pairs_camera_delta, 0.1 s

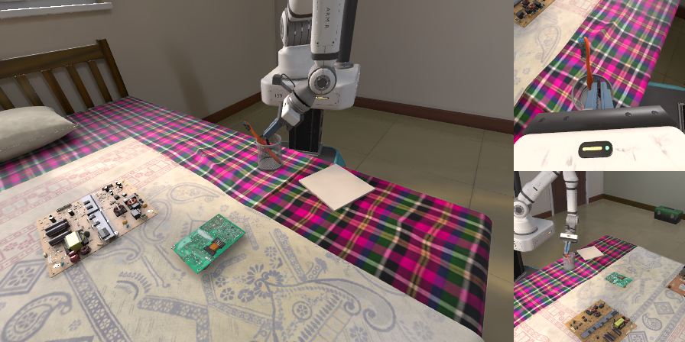R 36 -119 739, -60 55 59, 15 -65 75, 5. Camera 455, -8 -80 -59

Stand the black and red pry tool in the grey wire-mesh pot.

position x=+0 y=+1 z=+1 rotation rx=-0.2 ry=+0.3 rz=-0.3 grip=+15
